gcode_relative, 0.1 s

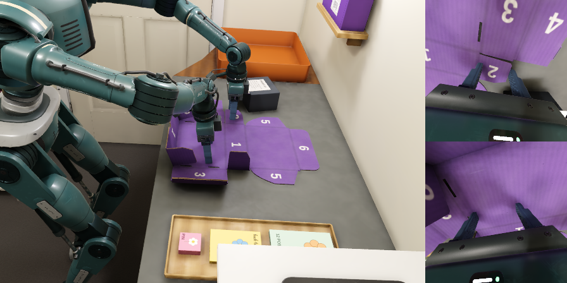R 478 -67 16, 15 -1 -99, 6 100 0, 82. L 566 135 24, 0 -6 -100, 4 100 -6, 58. Base. Camera 398 -955 738, 8 79 -61, 100 -5 7

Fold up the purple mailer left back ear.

T1 G91 G1 X0.0 Y0.0 Z0.0 A0.0 B0.0 C0.0 S81.8
T2 G91 G1 X-0.3 Y-2.8 Z7.7 A-0.3 B-0.1 C0.1 S56.1
